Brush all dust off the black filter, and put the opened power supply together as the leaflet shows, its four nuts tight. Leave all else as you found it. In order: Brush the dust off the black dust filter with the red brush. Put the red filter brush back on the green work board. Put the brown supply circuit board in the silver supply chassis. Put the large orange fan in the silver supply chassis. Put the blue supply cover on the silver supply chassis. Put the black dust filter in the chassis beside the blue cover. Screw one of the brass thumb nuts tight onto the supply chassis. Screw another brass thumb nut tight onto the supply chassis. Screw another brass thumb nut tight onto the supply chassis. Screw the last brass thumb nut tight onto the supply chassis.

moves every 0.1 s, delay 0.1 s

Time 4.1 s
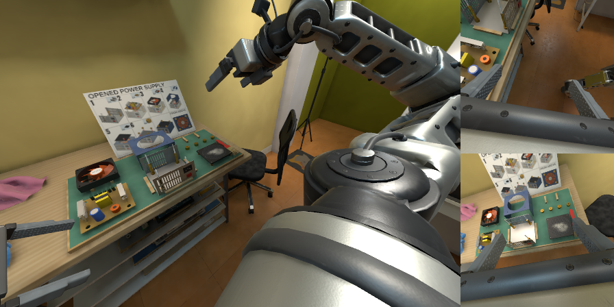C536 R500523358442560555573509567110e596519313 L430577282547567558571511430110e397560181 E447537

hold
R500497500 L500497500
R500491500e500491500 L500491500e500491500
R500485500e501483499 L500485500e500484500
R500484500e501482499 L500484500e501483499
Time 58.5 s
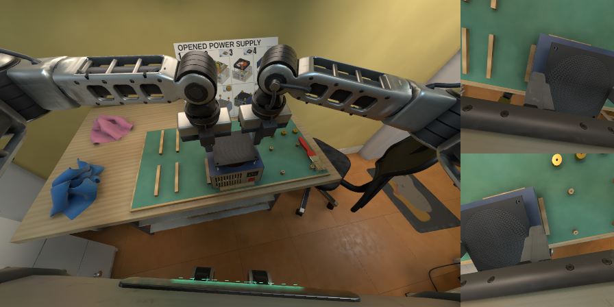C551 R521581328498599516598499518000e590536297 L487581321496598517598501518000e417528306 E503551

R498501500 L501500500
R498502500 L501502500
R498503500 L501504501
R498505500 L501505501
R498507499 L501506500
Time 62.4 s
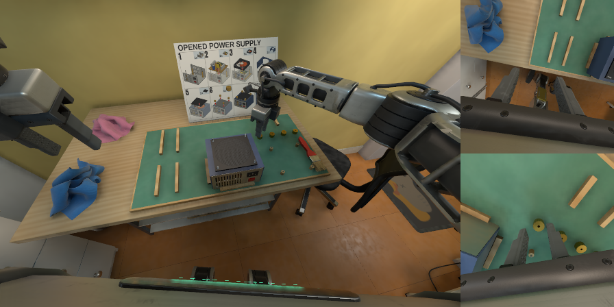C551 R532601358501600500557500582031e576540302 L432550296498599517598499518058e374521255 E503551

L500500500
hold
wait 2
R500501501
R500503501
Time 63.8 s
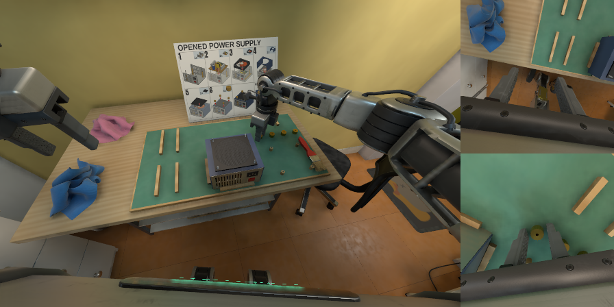C551 R532607358501600500557500582031e575543301 L432550296498599516598500518061e374521255 E503551

R500500500500500500469
hold
hold
hold
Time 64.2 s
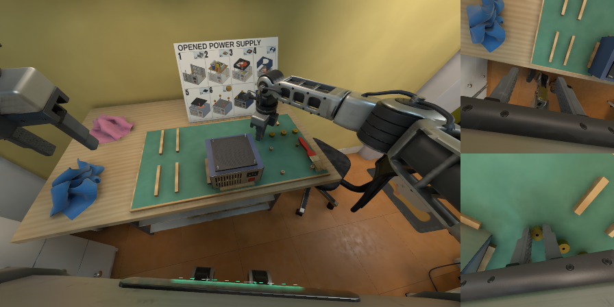C551 R532607358501600500557500582019e575543301 L432550296498599516598500518061e374521255 E503551

R500498500
R500494500
R499486499500498500500
R498476498500496500500
R495467495500492500500
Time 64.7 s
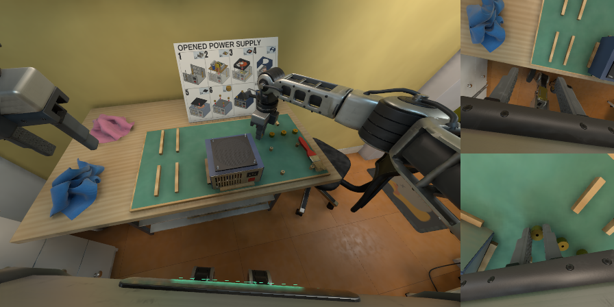C551 R532604358501600500556500583019e575542302 L432550296498599516598500518061e374521255 E503551

R493460493500487500500
R491458490500484500500
R490459488499483500500
R486466485499482500500
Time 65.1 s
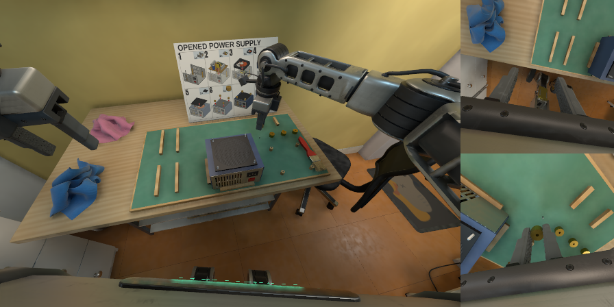C551 R530591356501600500544499590019e578534302 L432550296498599516598500518061e374521255 E503551

R480475480500481501500
R475486476500482500500
R474494474500484500500
R477500477500487500500
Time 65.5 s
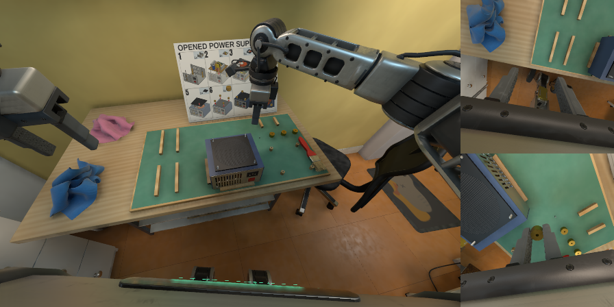C551 R521577348500600500515500599019e577529303 L432550296498599516598500518061e374521255 E503551

R484501484500491500500
R491501491499483500500
R496500497499466500500
R499500499500452501500
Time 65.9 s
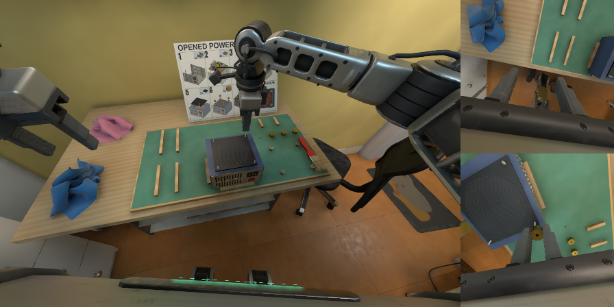C551 R514577340501600500495500600019e575529303 L432550296498599516598500518061e374521255 E503551

R500500500500447501500
R501500500500446500500
R500500500500446500500
R500500500500446500500
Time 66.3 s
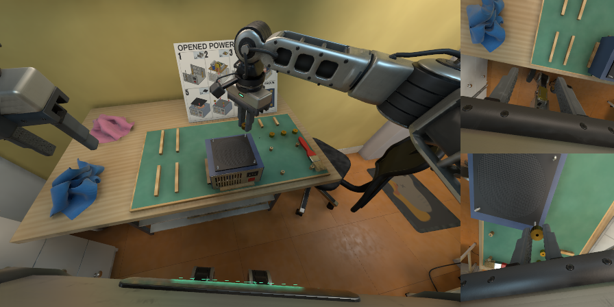C551 R514577340500600500429500570019e575529303 L432550296498599516598500518061e374521255 E503551

R500500500500446500500
R500500501500446500500
R500500501500446500500
R500499500500446500500
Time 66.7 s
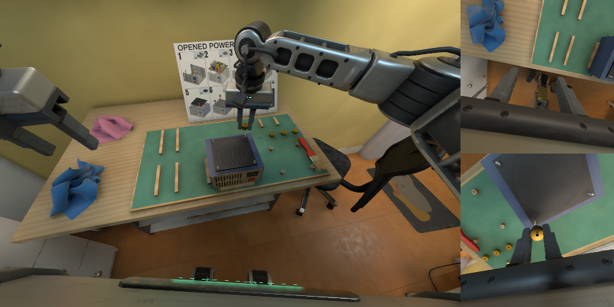C551 R513578340500600500400500499019e575528303 L432550296498599516598500518061e374521255 E503551

R500499500501446500500
R500500500501458500500
R500501500500479500500
R500500500500494500500
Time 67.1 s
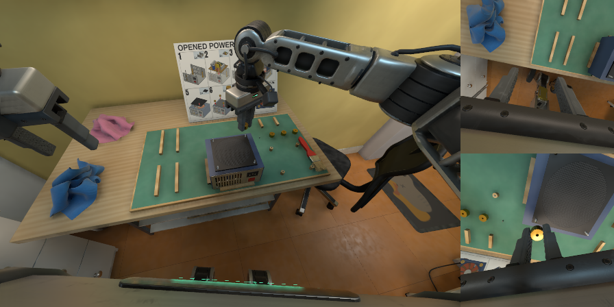C551 R513577340500600500426500433019e576528303 L432550296498599516598500518061e374521255 E503551

hold
hold
hold
R501502499
R502504499
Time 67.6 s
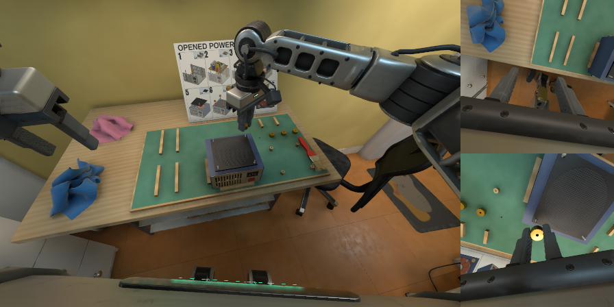C551 R513577340500600500430500429019e576528303 L432550296498599516598500518061e374521255 E503551

R503508498
R503509498499499500500
R502510499
R500509499
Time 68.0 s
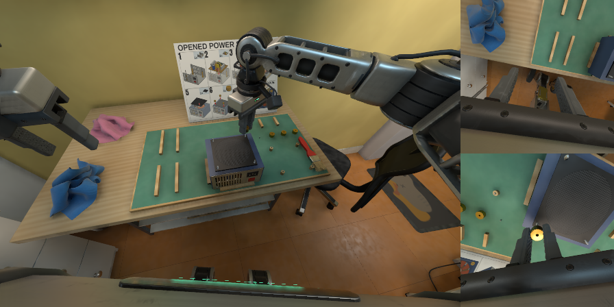C551 R514580339500600500430500429019e577529303 L432550296498599516598500518061e374521255 E503551

R500508500
R500507500
R500505500
R500503500500504499500
